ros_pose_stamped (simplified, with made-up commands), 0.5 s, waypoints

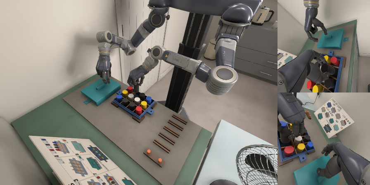R 492 -265 150, 0 2 -100, 81 59 1, 52, tips 15 13 124, 24 80 125, 6 80 126, -10 40 66, -21 39 60. L 411 -113 133, 0 1 -100, -71 71 1, 28, tips 15 -24 124, 24 -67 126, 7 -67 126, -10 -43 56, -22 -42 51. Base. Camera 888 269 656, -57 -43 -70, -62 79 2
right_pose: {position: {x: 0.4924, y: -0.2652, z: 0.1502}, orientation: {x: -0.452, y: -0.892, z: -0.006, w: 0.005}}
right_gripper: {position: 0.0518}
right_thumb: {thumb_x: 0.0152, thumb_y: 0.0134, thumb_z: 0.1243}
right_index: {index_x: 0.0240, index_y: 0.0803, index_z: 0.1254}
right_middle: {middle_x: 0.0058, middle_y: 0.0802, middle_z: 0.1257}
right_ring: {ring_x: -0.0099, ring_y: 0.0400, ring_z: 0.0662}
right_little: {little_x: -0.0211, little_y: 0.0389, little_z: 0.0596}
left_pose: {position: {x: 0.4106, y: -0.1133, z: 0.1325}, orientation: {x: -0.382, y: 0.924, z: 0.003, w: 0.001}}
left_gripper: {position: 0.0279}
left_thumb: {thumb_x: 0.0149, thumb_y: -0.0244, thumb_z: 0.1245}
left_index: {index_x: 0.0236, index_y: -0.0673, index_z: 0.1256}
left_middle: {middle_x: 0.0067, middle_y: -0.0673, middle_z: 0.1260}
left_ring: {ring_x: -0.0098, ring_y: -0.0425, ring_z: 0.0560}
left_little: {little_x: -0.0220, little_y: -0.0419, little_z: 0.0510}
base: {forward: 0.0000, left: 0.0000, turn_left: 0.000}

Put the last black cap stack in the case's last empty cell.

right_pose: {position: {x: 0.4978, y: -0.2777, z: 0.1502}, orientation: {x: -0.460, y: -0.888, z: -0.003, w: 0.001}}
right_thumb: {thumb_x: 0.0153, thumb_y: 0.0135, thumb_z: 0.1243}
right_index: {index_x: 0.0240, index_y: 0.0804, index_z: 0.1253}
right_middle: {middle_x: 0.0058, middle_y: 0.0803, middle_z: 0.1257}
right_ring: {ring_x: -0.0099, ring_y: 0.0400, ring_z: 0.0661}
right_little: {little_x: -0.0208, little_y: 0.0388, little_z: 0.0597}
left_pose: {position: {x: 0.4098, y: -0.1125, z: 0.1173}, orientation: {x: -0.382, y: 0.924, z: 0.003, w: -0.001}}
left_gripper: {position: 0.0127}
left_thumb: {thumb_x: 0.0160, thumb_y: -0.0401, thumb_z: 0.1202}
left_index: {index_x: 0.0225, index_y: -0.0601, index_z: 0.1236}
left_middle: {middle_x: 0.0057, middle_y: -0.0601, middle_z: 0.1225}
left_ring: {ring_x: -0.0099, ring_y: -0.0422, ring_z: 0.0562}
left_little: {little_x: -0.0217, little_y: -0.0419, little_z: 0.0511}
base: {forward: 0.0001, left: 0.0000, turn_left: 0.000}
